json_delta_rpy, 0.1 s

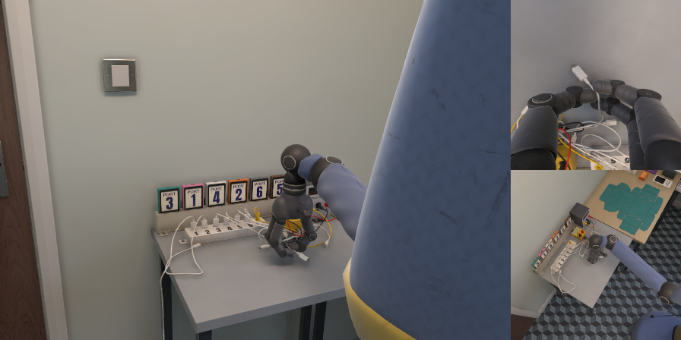R 716 -457 27, 0 0 -100, 44 90 0, 0, tips 0 -8 158, 15 4 160, -15 2 160. Base. Camera 47 349 602, 67 -67 -31, -69 -72 4

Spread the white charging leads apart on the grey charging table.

{"arm": {"position": {"x": -2.5, "y": 0.6, "z": -4.3}, "rotation": {"roll": 0.0, "pitch": 0.0, "yaw": -2.4}}}
